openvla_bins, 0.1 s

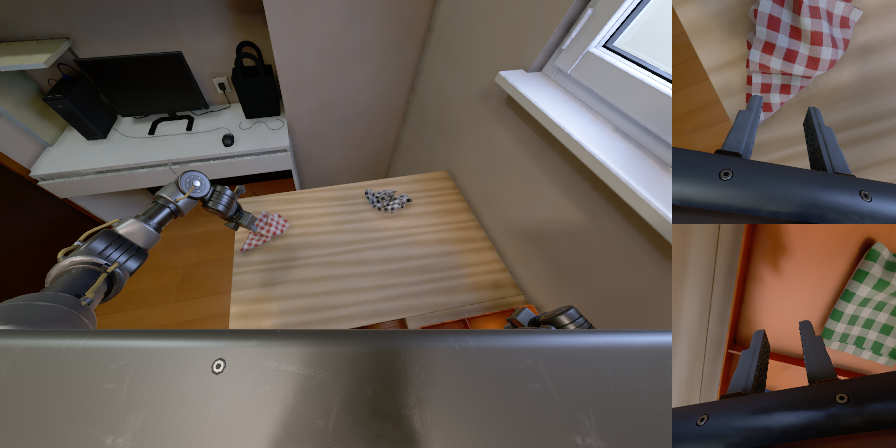R 523 316 653, 15 46 87, 62 65 -45, 29. L -324 10 834, 3 36 93, 92 35 -17, 39. Base. Head 0 58. Camera 845, 0 -53 -85

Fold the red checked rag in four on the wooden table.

119 114 135 129 122 118 67 121 135 131 124 130 134 91 128 128 128 128 128
